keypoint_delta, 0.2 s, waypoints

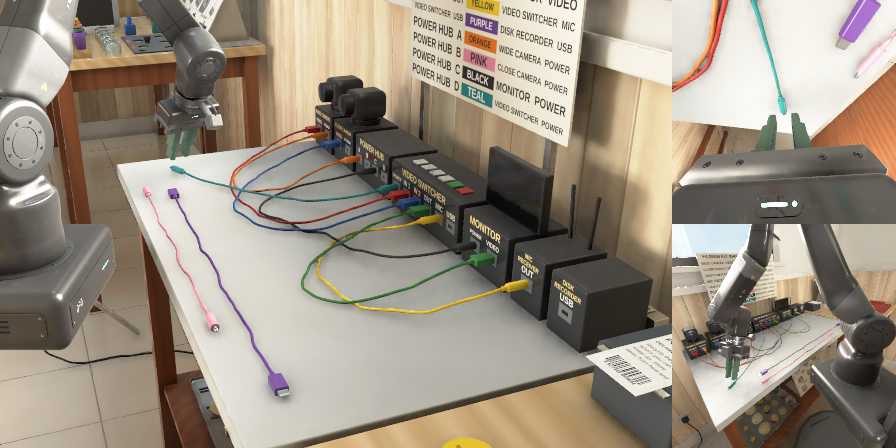R -312 486 1492, -31 89 33, -73 0 -68, 20. Camera 534, 0 40 92, 100 0 0

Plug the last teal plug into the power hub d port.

R501520505495500498498499495
